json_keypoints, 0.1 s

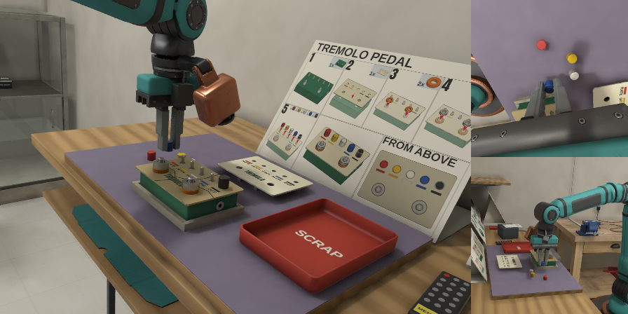R 636 271 73, 0 -1 -100, 99 15 0, 15. Camera 354 -377 312, 52 78 -34, 85 -52 11
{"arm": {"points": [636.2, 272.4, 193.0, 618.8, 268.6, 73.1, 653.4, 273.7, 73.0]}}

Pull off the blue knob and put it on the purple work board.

{"arm": {"points": [633.8, 297.0, 165.5, 623.8, 295.2, 45.6, 643.6, 298.2, 45.5]}}
